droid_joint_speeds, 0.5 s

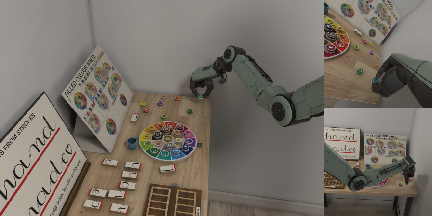R joints 61 31 69 20 -67 -50, 476 -565 87, -5 -17 -98, 96 -28 0, 9, tips 20 36 148, 21 76 149, 8 53 76, -14 51 68. Torso joints 713. Base. Camera 475 568 815, 13 -80 -59, -99 -17 2

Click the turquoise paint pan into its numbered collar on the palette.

[-0.41, -0.42, 0.72, -0.27, -0.18, 0.50, 1.00, 0.000, 0.000, 0.000, 0.000, 0.000, 0.000, 0.000, 0.000, 0.000, 0.000, 0.000, 0.000, 0.000, 0.000, 0.000, 0.000]
